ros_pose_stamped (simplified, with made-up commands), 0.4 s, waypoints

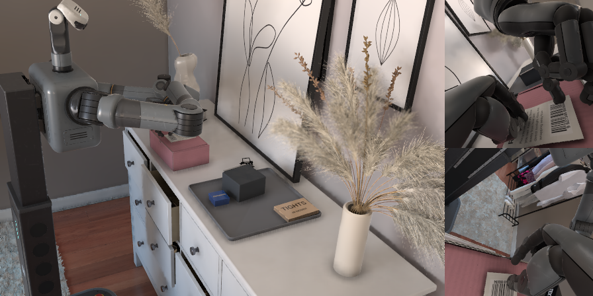R 472 16 1076, 25 34 -91, -83 56 -3, 6, tips 17 30 124, 25 62 125, 6 44 75, -13 40 67. L 560 19 1060, 2 -41 -91, -31 86 -39, 0, tips 16 -47 120, 24 -53 124, 6 -51 124, -13 -51 121. Base. Camera -302 -1630 1922, 48 75 -45, 85 -53 3
right_pose: {position: {x: 0.4718, y: 0.0164, z: 1.0759}, orientation: {x: -0.463, y: 0.860, z: 0.090, w: 0.196}}
right_gripper: {position: 0.0061}
right_thumb: {thumb_x: 0.0167, thumb_y: 0.0303, thumb_z: 0.1237}
right_index: {index_x: 0.0249, index_y: 0.0620, index_z: 0.1247}
right_middle: {middle_x: 0.0056, middle_y: 0.0437, middle_z: 0.0746}
right_ring: {ring_x: -0.0131, ring_y: 0.0400, ring_z: 0.0667}
left_pose: {position: {x: 0.5600, y: 0.0188, z: 1.0603}, orientation: {x: 0.155, y: -0.965, z: 0.208, w: 0.026}}
left_gripper: {position: 0.0000}
left_thumb: {thumb_x: 0.0156, thumb_y: -0.0472, thumb_z: 0.1201}
left_index: {index_x: 0.0240, index_y: -0.0526, index_z: 0.1242}
left_middle: {middle_x: 0.0056, middle_y: -0.0515, middle_z: 0.1238}
left_ring: {ring_x: -0.0130, ring_y: -0.0514, ring_z: 0.1208}
base: {forward: 0.0000, left: 0.0000, turn_left: 0.000}

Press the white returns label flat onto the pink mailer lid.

right_pose: {position: {x: 0.4738, y: 0.0065, z: 1.0778}, orientation: {x: -0.464, y: 0.859, z: 0.089, w: 0.200}}
right_gripper: {position: 0.0059}
right_thumb: {thumb_x: 0.0166, thumb_y: 0.0305, thumb_z: 0.1237}
right_index: {index_x: 0.0251, index_y: 0.0621, index_z: 0.1247}
right_middle: {middle_x: 0.0056, middle_y: 0.0436, middle_z: 0.0746}
right_ring: {ring_x: -0.0132, ring_y: 0.0400, ring_z: 0.0666}
left_pose: {position: {x: 0.5588, y: 0.0169, z: 1.0570}, orientation: {x: 0.154, y: -0.966, z: 0.206, w: 0.029}}
left_thumb: {thumb_x: 0.0203, thumb_y: -0.0696, thumb_z: 0.1083}
left_index: {index_x: 0.0230, index_y: -0.0355, index_z: 0.1161}
left_middle: {middle_x: 0.0056, middle_y: -0.0426, middle_z: 0.1201}
left_ring: {ring_x: -0.0134, ring_y: -0.0514, ring_z: 0.1206}
